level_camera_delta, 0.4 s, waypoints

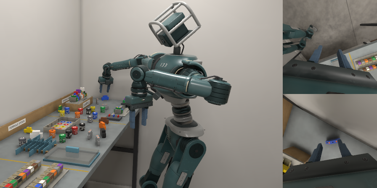R -276 499 2198, -14 96 23, 87 1 49, 50. L 4 378 1086, 1 100 0, -76 1 -65, 50. Base. Camera 1457, 1 23 97, 100 -4 0

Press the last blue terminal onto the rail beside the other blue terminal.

R505526511 L500500500 B500500500
